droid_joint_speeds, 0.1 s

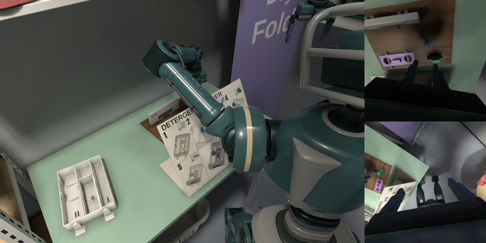R joints 144 4 -126 59 -31 99 -138, 467 -46 413, 0 0 -100, 0 -100 0, 110. L joints -41 134 23 93 123 -65 48, 476 368 144, 0 1 -100, 47 -88 0, 36. Torso joints 389. Base. Camera -355 325 761, 72 9 -69, 8 -100 -5

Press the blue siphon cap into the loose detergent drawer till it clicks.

[0.00, 0.00, 0.00, 0.01, 0.00, 0.00, 0.00, 0.00, -0.45, 0.07, 0.04, -0.35, 0.03, 0.22, 0.00, 0.67, 0.000, 0.000, 0.000, 0.00]
